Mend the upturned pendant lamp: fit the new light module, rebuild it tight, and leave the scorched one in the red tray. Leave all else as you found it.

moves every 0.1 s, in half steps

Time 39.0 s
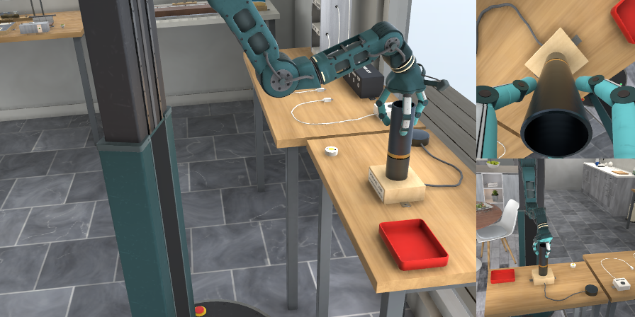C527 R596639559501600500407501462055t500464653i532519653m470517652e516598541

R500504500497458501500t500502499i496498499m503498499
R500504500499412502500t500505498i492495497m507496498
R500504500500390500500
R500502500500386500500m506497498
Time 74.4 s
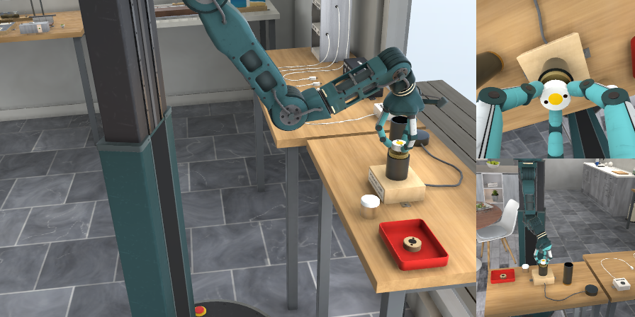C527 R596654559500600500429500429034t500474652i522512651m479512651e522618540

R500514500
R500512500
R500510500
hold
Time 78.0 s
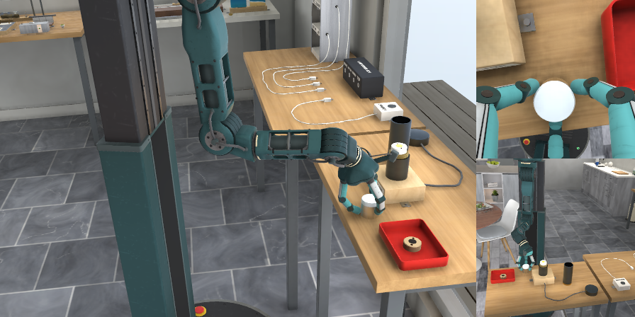C527 R572683530532595499449516416045t500468652i526515652m474515651e482630534

Ri502501501m500500501
Rt500503499i496498499m503498499
Rt500509497i488493496m511493496
Rt500514495i483490493m516491493
Rt500512496
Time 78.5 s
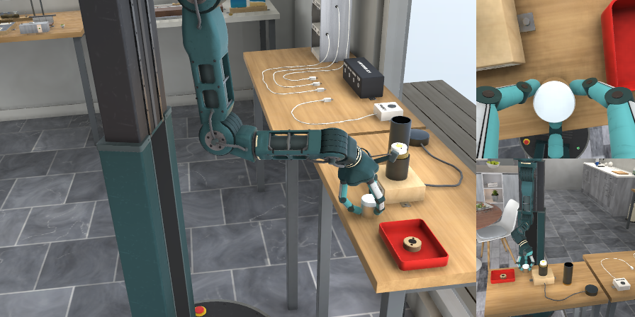C527 R572683530531595499449516416042t500469651i525514651m475514651e482630534

hold
Ri486492494m513492495
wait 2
R500474500
R500444500
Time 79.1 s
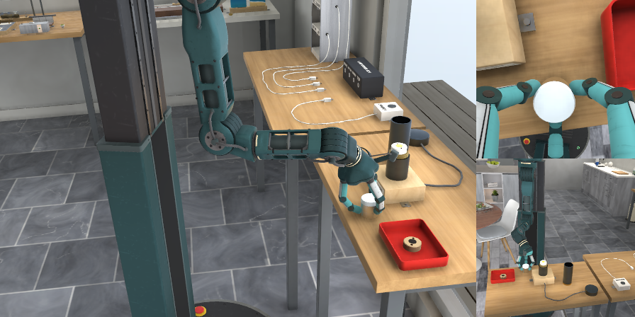C527 R572681530531595499449516416041t500470651i525514651m476514651e482630534

R500414500
R500398500499500502500
R502388501
R505388504
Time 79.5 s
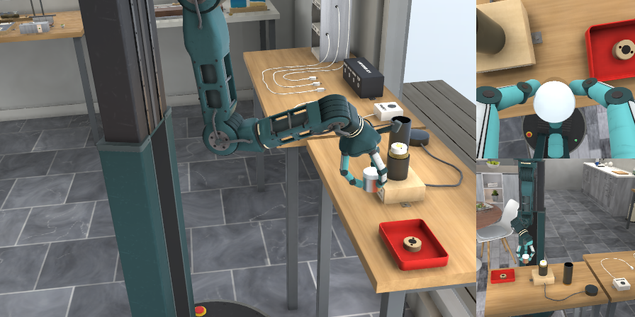C527 R572660531531595498449515416041t500470651i525514651m476514651e485630533

R512392512501496503500
R523402527501492503500
R543434552501484503500
R563470576499478502500
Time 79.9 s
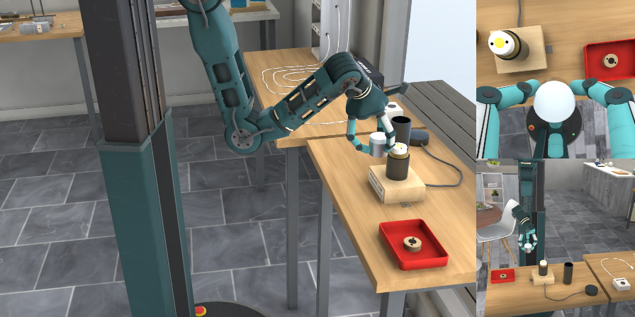C527 R577640536530595500454515413041t500470651i525514651m476514651e499628531

R573496587499478502500
R572508589500480500500
R562520577502482501500
R549530560502486501500
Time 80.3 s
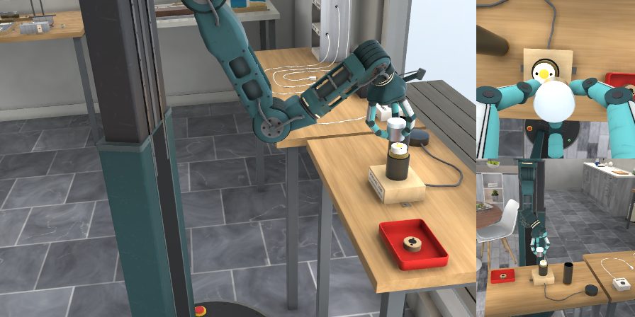C527 R592641554528596504467514407041t500470651i525514651m476514651e513623535

R528540534501492498500
R512542512
R502530501
hold
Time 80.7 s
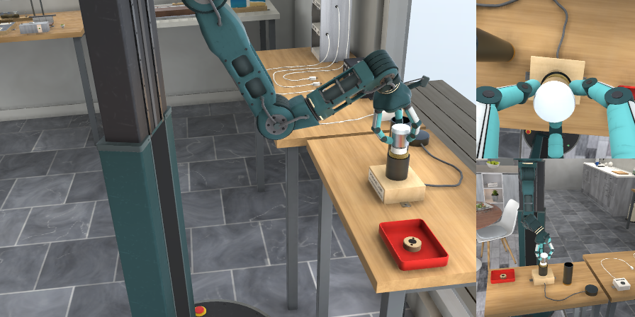C527 R596648559528596505470514406041t500470651i525514651m476514651e514623537

hold
hold
R500504500
R499506497
R497508496
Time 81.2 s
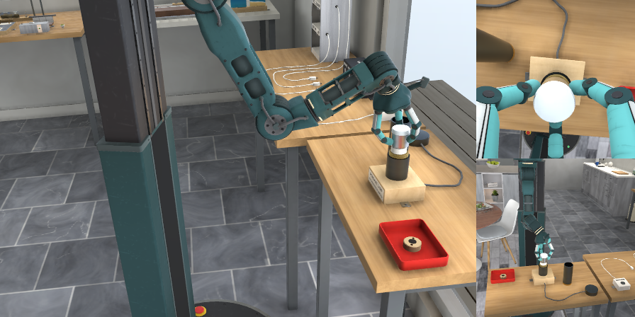C527 R596649558529596505470514406041t500470651i525514651m476514651e513623536

R499510497
R500510500
R500510500
R500510500
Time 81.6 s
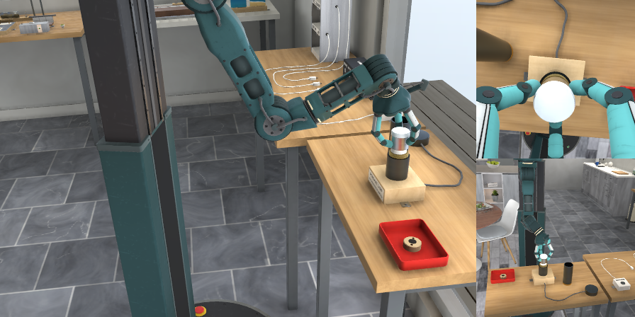C527 R596650558529596505470514406041t500470651i525514651m476514651e513623536

R500508500
R500506500
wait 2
Rt500506499i493495498m507496498
Rt500501500i499500500m500500501
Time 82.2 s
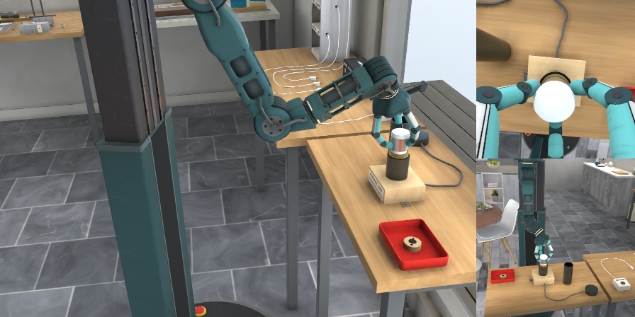C527 R596651558529596506470514406042t500469652i525514652m475514651e512623536

Rt500499500i501500500m499500500
R500504500t500498500i501501500m499501500
R500500500i501501500m498501500
R500492500t500498500i502501500m497501500
R500472500t500494500i506504500m493504500
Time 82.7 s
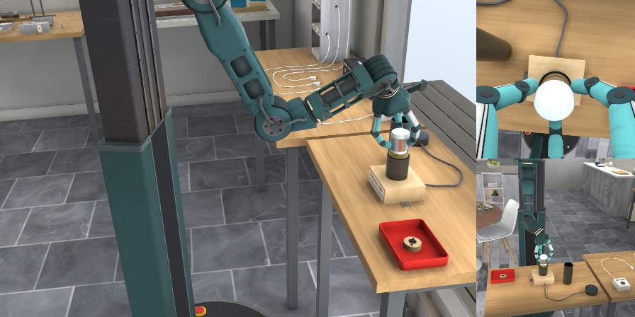C527 R595650558528596505470514406048t500466652i528516652m473516652e512623536

R501452503t500497500i504502500m496502500
R505434513500498500500t500492500i507504500m493504500
R508428529501494503500t500490501i509505501m491505501
R517448555499490506500t500492501
